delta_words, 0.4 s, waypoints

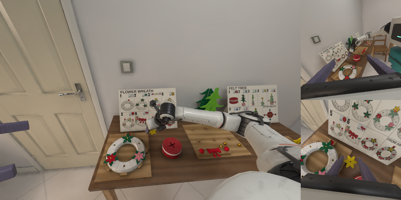R 11 481 468, -23 86 45, 89 0 45, 59. L -294 200 150, 76 28 58, 60 3 -80, 128. Base. Head -36 30. Camera 1364, 0 50 87, 100 0 0

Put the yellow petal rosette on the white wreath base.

R left 138 down 5 near 2 tipaway 1 ccw 7 close 3 L right 0 tipaway 0 B500500500 E500500
